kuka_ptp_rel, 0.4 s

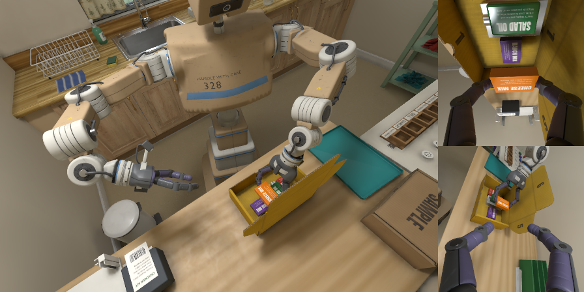R joints 105 40 -90 58 -64 55 90, 526 -199 1144, 11 86 -50, 73 28 63, 56, tips 0 -37 146, 0 36 147. L joints 103 7 -109 64 -50 22 -2, 532 25 971, 17 -44 -88, 94 35 0, 65, tips 0 46 146, 0 -35 147. Torso joints 498. Base. Camera 783 -116 1609, -60 3 -80, 19 97 -12

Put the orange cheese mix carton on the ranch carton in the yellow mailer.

R: GRIP(56.3)
L: PTP_REL {A1 -1.99, A2 -0.21, A3 -0.07, A4 0.60, A5 1.11, A6 -2.06, A7 0.12}
L: GRIP(50.3)
